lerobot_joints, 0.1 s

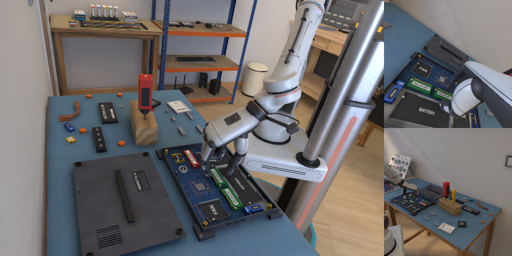R joints -72 -8 133 -59 47 73, 287 399 838, 0 0 -100, 94 34 0, 21, tips 21 37 176, 21 95 178, 9 62 103, -14 57 92, -30 55 83. Torso joints 356. Base. Camera 360 1015 1345, 3 -85 -52, -99 -11 13
{"j1.pos": -71.9, "j2.pos": -7.9, "j3.pos": 132.8, "j4.pos": -59.3, "j5.pos": 47.0, "j6.pos": 72.7, "grip.pos": 15, "thumb_x.pos": 21.2, "thumb_y.pos": 36.5, "thumb_z.pos": 176.4, "index_x.pos": 21.5, "index_y.pos": 95.3, "index_z.pos": 177.6, "middle_x.pos": 8.8, "middle_y.pos": 61.6, "middle_z.pos": 103.5, "ring_x.pos": -14.0, "ring_y.pos": 57.3, "ring_z.pos": 91.7, "little_x.pos": -30.2, "little_y.pos": 55.1, "little_z.pos": 83.0, "t1.pos": 355.8, "forward.pos": 0.0, "left.pos": 0.0, "turn_left.pos": 0.0}

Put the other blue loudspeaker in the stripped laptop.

{"j1.pos": -71.8, "j2.pos": -8.7, "j3.pos": 132.1, "j4.pos": -58.4, "j5.pos": 48.2, "j6.pos": 70.6, "grip.pos": 15, "thumb_x.pos": 21.4, "thumb_y.pos": 36.7, "thumb_z.pos": 176.3, "index_x.pos": 20.9, "index_y.pos": 95.1, "index_z.pos": 177.6, "middle_x.pos": 8.8, "middle_y.pos": 61.5, "middle_z.pos": 105.3, "ring_x.pos": -13.9, "ring_y.pos": 57.6, "ring_z.pos": 93.2, "little_x.pos": -30.0, "little_y.pos": 55.3, "little_z.pos": 84.5, "t1.pos": 355.8, "forward.pos": 0.0, "left.pos": 0.1, "turn_left.pos": 0.0}
